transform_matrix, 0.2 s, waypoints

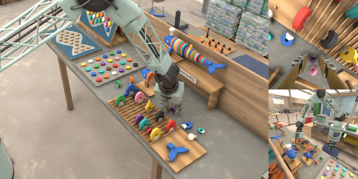R 704 -638 20, 39 -1 -92, 1 100 0, 44. Base. Camera -346 -917 1027, 70 33 -63, 43 -90 0
matrix: -0.920 0.012 0.392 0.704 0.011 1.000 -0.006 -0.638 -0.392 -0.001 -0.920 0.020; gripper: 0.044
base: 0.000 0.000 0.000

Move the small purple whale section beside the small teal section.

gripper: 0.004
